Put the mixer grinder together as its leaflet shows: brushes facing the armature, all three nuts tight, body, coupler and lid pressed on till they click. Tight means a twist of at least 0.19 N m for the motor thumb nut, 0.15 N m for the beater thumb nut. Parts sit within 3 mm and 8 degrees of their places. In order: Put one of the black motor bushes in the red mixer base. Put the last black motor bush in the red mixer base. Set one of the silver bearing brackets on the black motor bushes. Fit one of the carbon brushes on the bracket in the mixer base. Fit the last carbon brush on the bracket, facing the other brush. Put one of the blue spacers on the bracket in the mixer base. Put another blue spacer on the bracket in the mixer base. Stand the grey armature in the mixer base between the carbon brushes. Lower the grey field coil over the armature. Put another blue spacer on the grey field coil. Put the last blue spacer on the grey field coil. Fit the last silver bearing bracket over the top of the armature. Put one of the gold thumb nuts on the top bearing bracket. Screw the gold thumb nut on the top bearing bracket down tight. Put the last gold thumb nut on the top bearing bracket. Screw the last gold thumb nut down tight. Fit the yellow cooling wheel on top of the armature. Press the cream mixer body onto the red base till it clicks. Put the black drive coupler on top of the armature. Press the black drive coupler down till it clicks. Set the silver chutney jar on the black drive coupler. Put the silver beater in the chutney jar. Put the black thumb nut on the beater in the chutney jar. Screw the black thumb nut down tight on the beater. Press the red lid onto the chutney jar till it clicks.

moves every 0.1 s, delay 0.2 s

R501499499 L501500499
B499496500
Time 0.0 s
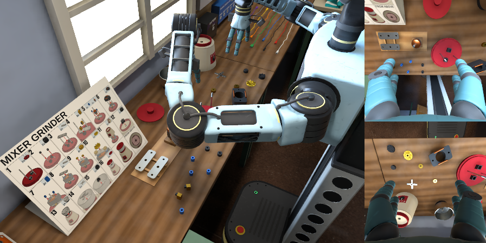C545 R560643509500600500451500413112t519434631i519566631m481566631r481434631e625620533 L503642433500600500549500587112t519566631i519434631m481434631r481566631e505613361

B495485500
L502499500 B490470500
B485456499
B482447499
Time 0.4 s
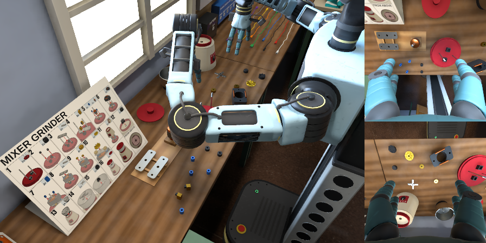C545 R562643511501600500451501413112t519434631i519566631m481566631r481434631e627620535 L505642434501600500549499587112t519566631i519434631m481434631r481566631e507613363

B481444499
B482446499
B485453499
B488464500
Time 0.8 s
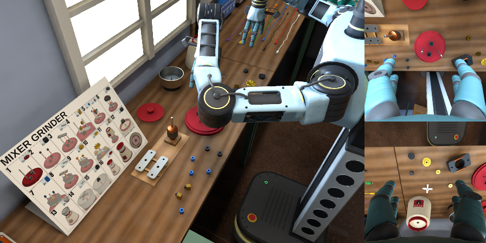C545 R581643528500600500451500413112t519434631i519566631m481566631r481434631e643620549 L524641452500600500549500587112t519566631i519434631m481434631r481566631e523613378

B493479500
hold
R498499496
hold
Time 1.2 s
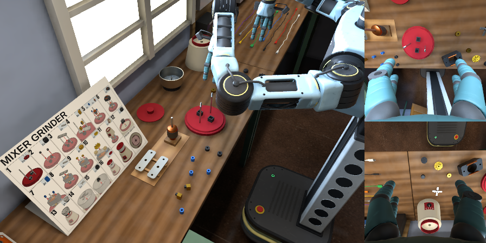C545 R591643538500600500451499413112t519434631i519566631m481566631r481434631e655620560 L534641461500600499549501587112t519566631i519434631m481434631r481566631e535614388

hold
hold
hold
hold
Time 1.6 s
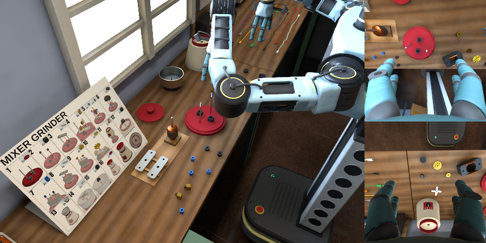C545 R590643536500600500451500413112t519434631i519566631m481566631r481434631e655620560 L533642460500600500549500587112t519566631i519434631m481434631r481566631e535613389

hold
R500497499 L500498498
R501495500500499500500 L501497497e500495497
R502493503500496500500 L501499491e500491488
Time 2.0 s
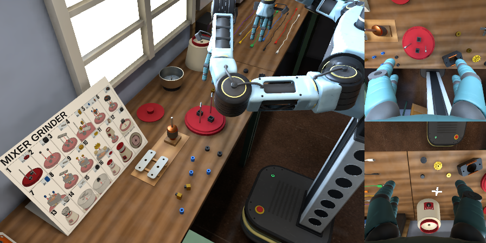C545 R590643537500600500451500413112t519434631i519566631m481566631r481434631e655620560 L533642460500600500549500587112t519566631i519434631m481434631r481566631e535613389

R503493506500493500500t500506500i500494500m500494500r500506500e504492502 L500505484t500494500i500506500m500506500r500494500e502489479
R504494510500488500500t500512500i500488500m500488500r500512500e506490502 L498516473t500488500i500512500m500512500r500488500e502490466
R505496514501484500500t500512500e512487503 L497526464t500488500i500512500m500512500r500488500e506496458
R506500517501480500500t500511500i500489500m500489500r500511500e515487502 L497537456t500489500i500511500m500511500r500489500e509505450
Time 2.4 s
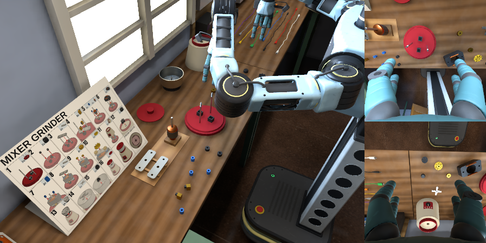C545 R591642538500600500455500411109t519437631i519563631m481563631r481437631e656619560 L533642458500600500549500587110t519563631i519437631m481437631r481563631e535611386

R507504520500478500500t500511500i500489500m500489500r500511500e519488502 L497544452t500489500i500511500m500511500r500489500
R508507521500477500500t500511500i500489500m500489500r500511500 L497549451t500489500i500511500m500511500r500489500
R508508523500476500500t500511500i500489500m500489500r500511500 L497551451t500489500i500511500m500511500r500489500
R507509523500476500500t500511500i500489500m500489500r500510500 L498553452t500489500i500511500m500511500r500489500
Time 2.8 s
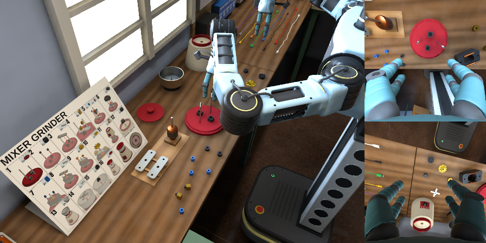C545 R592642544500600500475500403081t519452631i519549632m481549632r481451632e660615561 L532654444500600500549500587081t519548631i519451631m481451631r481550631e537612371

R507510522501476500500t500511500i500489500m500489500r500511500 L498554452t500489500i500511500m500511500r500489500
R507512522501476500500t500512500i500489500m500489500r500511500 L497555453t500488500i500511500m500511500r500489500
R508512522501476500500t500507500i500489500m500489500r500511500 L497554455t500488500i500512500m500512500r500488500
R508513522500476500500t500506499i500495499m500495499r500506499 L498550459t500489500i500512500m500512500r500488500
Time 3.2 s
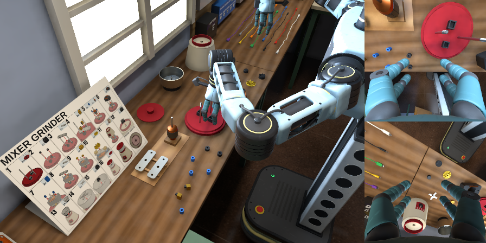C545 R594645551501600500501500400055t519466631i519537632m481537632r481463632e665614561 L531671429500600500549500587055t519534631i519463631m481463631r481537631e544616356

R508513522500476500500i500494499m500494499r500506499 L499543465t500494500i500507500m500507500r500493500
R507512521500478501500t500504499i500495499m500495499r500505499 L499533473t500497500i500506500m500506500r500494500
R506511518501481501500t500510498i500485497m500485497r500514497 L499523481t500496499i500505499m500505499r500495499
R505509514501485501500t500503500i500495499m500495499r500505499 L500513489t500493498i500511497m500511497r500489497
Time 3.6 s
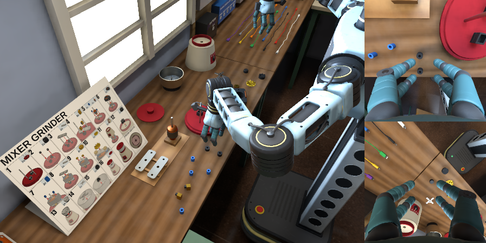C545 R596649558501600500528499404039t519473631i519529631m481529631r481471631e670614561 L530687417500600500549500587032t519523631i519474632m481474632r481526632e552617346

R504506509501490500500t500498501i500501501m500501501r500499501 Lt500500499i500502500m500502500r500498500
R502503505500494500500 Lt500502500
L501500499t500504501
R501500500
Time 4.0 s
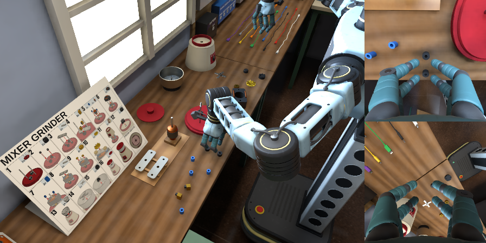C545 R598652563500600500543500410031t519476631i519523630m481523630r481477630e672614560 L530691413500600500549500587022t519519630i519481630m481481630r481519630e554618343

Ri500501500m500501500r500499500 Li500499500m500499500r500501500
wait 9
R501499499
hold
R502499499
hold
hold
hold
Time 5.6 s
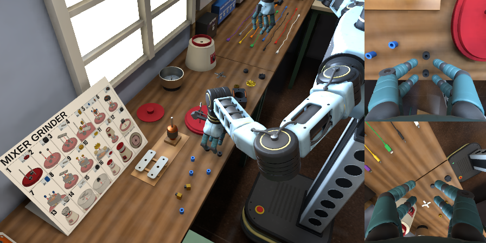C545 R598652563500600500544500410035t519474631i519526631m481526631r481474631e672614560 L530691413500600500549500587028t519522631i519478631m481478631r481522631e554618343

L500502500
L500505500
L500510501
L500515501
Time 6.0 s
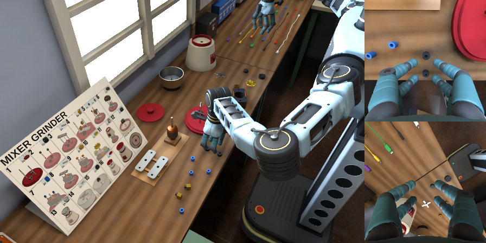C545 R598652563500600500544500410035t519474631i519526631m481526631r481474631e673614560 L530691413500600500549500587028t519522631i519478631m481478631r481522631e554618343

L500518501
L500518501
L501514500
L501509500
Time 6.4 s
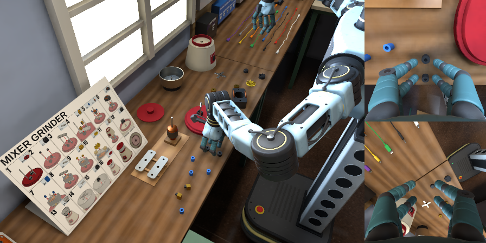C545 R598652563500600500544500410035t519474631i519526631m481526631r481474631e673614560 L529696414500600500549500587028t519522631i519478631m481478631r481522631e553619344

hold
hold
hold
Lt500495500i500505500m500505500r500495500
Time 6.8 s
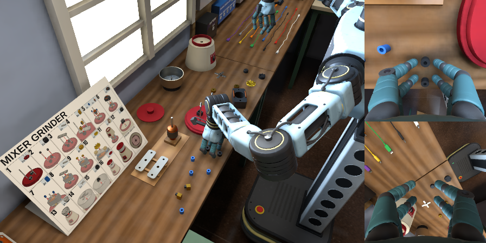C545 R598652563500600500544500410035t519474631i519526631m481526631r481474631e673614560 L529699414500600500549500587028t519522631i519478631m481478631r481522631e553620345

hold
R500499499 Lt500495500
Lt500495500i500505500m500505500r500495500
Lt500495500i500505500m500505500r500495500
Lt500495500i500505500m500505500r500495500
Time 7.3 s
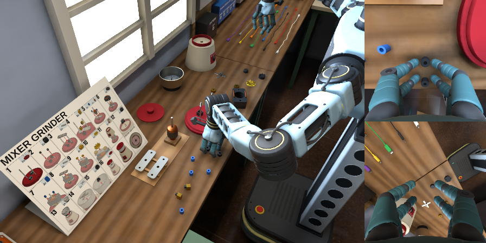C545 R598652563500600500544500410035t519474631i519526631m481526631r481474631e673614560 L529699414500600500549500587020t519518631i519481631m481481631r481519631e553620345

Lt500495500i500506500m500505500r500495500
Lt500501500i500501500m500505500r500495500
Lm500505500r500495500
Lm500505500r500495500
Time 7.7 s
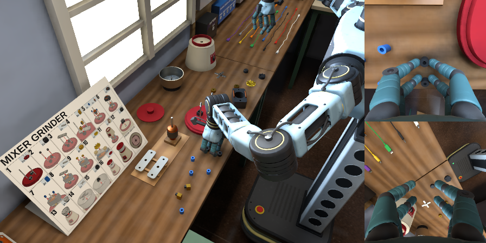C545 R598652563500600500544500410035t519474631i519526631m481526631r481474631e673614560 L529699414500600500549500587014t519513631i519483632m481486631r481513631e553620345

Lm500505500r500495500
Lm500505500r500495500
Lt500497499i500505498m500503498r500497498
Lt500494498i500510497m500507497r500493497
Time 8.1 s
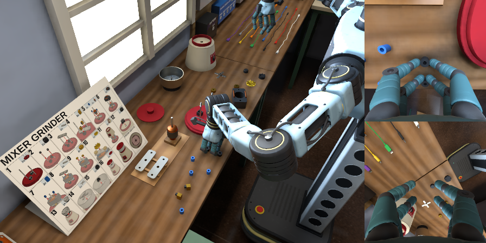C545 R598652563500600500544500410035t519474631i519526631m481526631r481474631e672614560 L529699414500600500549500587016t519515631i519483631m481491631r481508631e553620345

Lt500491497i500514495m500511494r500489494
Lt500491497m500511494
Li500513495
Lm500511495r500490495
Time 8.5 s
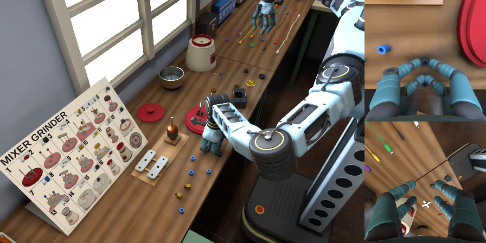C545 R598652563500600500544500410035t519474631i519526631m481526631r481474631e673614560 L529699414500600500549500587012t519514631i519485631m481494630r481506630e553620345

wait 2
L500499499
L501496500
L501487502500498500500
L502477507500497500500
L503467517501493500500
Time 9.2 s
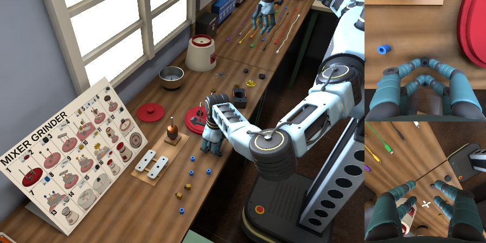C545 R598652563500600500544500410035t519474631i519526631m481526631r481474631e673614560 L529698414500600500549500587012t519513631i519485631m481494630r481505630e553620345

L505460529500490500500
L507456542500485500500
L508454552500481500500
L509454558500478499500
